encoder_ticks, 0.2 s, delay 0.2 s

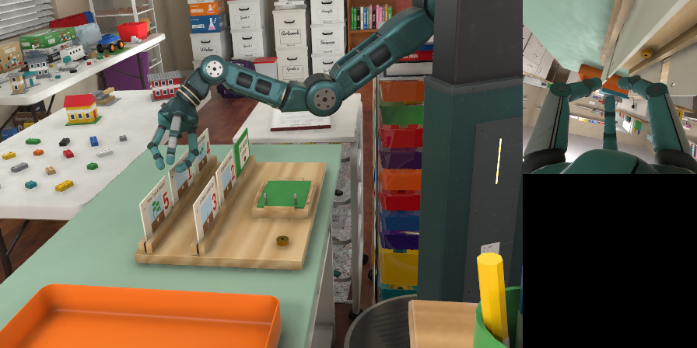R joints -81 49 67 20 -66 -136, 46 657 910, -68 31 -67, -52 -85 13, 29, tips 0 -23 152, 20 12 152, -20 12 152. Torso joints 555. Base. Camera -1093 686 1340, 90 -18 -39, -23 -97 -8
1129,2605,2807,2273,1300,495,29,0,-23,152,20,12,152,-20,12,152,555,0,0,2048

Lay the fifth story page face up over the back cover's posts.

1121,2604,2788,2270,1321,495,28,0,-22,152,19,11,152,-19,11,152,556,0,0,2048
